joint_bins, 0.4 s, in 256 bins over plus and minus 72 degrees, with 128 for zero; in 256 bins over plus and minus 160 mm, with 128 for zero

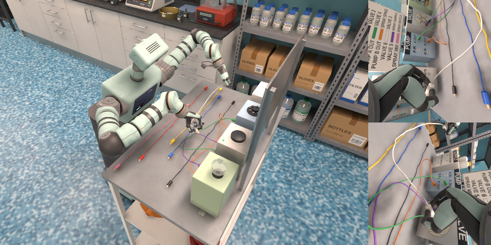R joints 112 68 -63 123 99 -85 41, 533 -89 102, 41 -24 -88, 49 87 -1, 2, tips 15 30 89, 15 51 91, 5 38 53. L joints 5 115 40 125 112 -73 25, 497 301 124, 30 37 -88, -76 66 1, 3, tips 14 -27 91, 15 -48 91, 5 -38 53. Torso joints 107. Base. Camera 886 -756 864, -39 62 -68, 84 54 1

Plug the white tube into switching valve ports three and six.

128 128 128 128 128 128 128 0 128 128 128 128 128 128 128 128 128 128 124 127 128 127 127 125 1 128 128 128 128 128 128 128 128 128 128 128 128 128
